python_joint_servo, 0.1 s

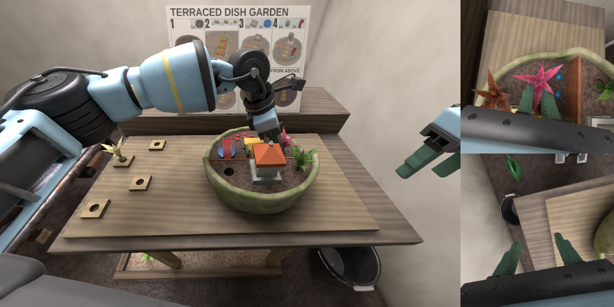R joints 143 62 -85 111 104 -106 41, 470 -322 148, 1 -2 -100, -19 98 -2, 62. L joints 132 14 -87 81 -75 69 -21, 566 -67 93, 1 -47 -88, -100 -6 2, 14. Torso joints 257. Base. Head 9 46. Camera 238 13 378, 69 11 -72, 16 -99 0
right.servo_j([2.492, 1.080, -1.488, 1.941, 1.812, -1.844, 0.708])
right.gripper.move(0.062)
left.servo_j([2.296, 0.238, -1.518, 1.407, -1.309, 1.205, -0.361])
left.gripper.move(0.014)
torso.move(0.257)
base.move(0.000, 0.000, 0.000)
head.move(0.156, 0.805)

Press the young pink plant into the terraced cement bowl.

right.servo_j([2.492, 1.080, -1.489, 1.940, 1.811, -1.844, 0.708])
left.servo_j([2.295, 0.237, -1.520, 1.406, -1.312, 1.204, -0.359])
left.gripper.move(0.007)
